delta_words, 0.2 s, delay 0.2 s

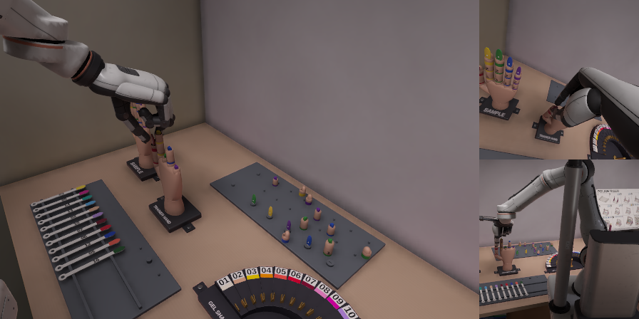R -198 342 644, 6 99 15, 86 -13 49, 0, tips 21 51 176, 22 83 179, 9 62 104, -14 57 93, -30 56 83. Base. Camera 548, 1 54 84, 100 -2 0

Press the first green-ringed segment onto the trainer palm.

R right 5 up 41 near 3 open 4t500497501i500502500m500500501r500500500l501500502
